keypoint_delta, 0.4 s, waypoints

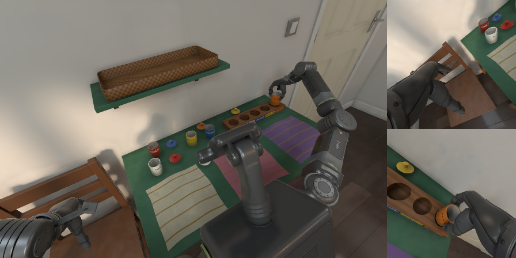R 435 580 895, 0 100 0, -48 0 88, 47, tips 15 18 124, 23 79 125, 6 81 125, -10 43 56, -22 42 50. L -356 492 189, 0 100 0, 48 0 -88, 96, tips 15 12 123, 21 -106 124, 4 -106 125, -13 -107 122, -28 -104 102. Base. Camera 1416, -7 66 75, 100 10 0

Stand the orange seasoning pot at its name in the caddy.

R501510500492500513506500487t501517497i499491499m500493499r500500500l501500500 L500500500500500500500500500 B500500500
